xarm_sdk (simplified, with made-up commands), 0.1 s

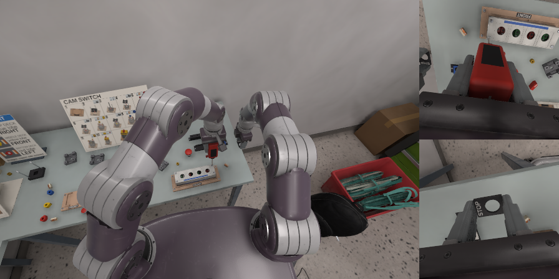R 521 -240 88, 1 0 -100, -99 -11 -1, 41. L 426 -73 221, 0 0 -100, -7 100 0, 46. Base. Camera 13 -10 891, 56 -7 -82, -12 -99 0
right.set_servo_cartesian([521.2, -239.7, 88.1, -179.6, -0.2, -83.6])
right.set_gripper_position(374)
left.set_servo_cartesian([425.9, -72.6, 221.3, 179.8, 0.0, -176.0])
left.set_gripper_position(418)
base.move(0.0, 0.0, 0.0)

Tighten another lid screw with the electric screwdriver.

right.set_servo_cartesian([521.6, -239.8, 87.9, -179.6, -0.2, -83.6])
right.set_gripper_position(283)
left.set_servo_cartesian([425.1, -72.3, 214.5, 179.9, 0.2, -176.6])
left.set_gripper_position(327)
base.move(0.0, -0.2, 0.0)
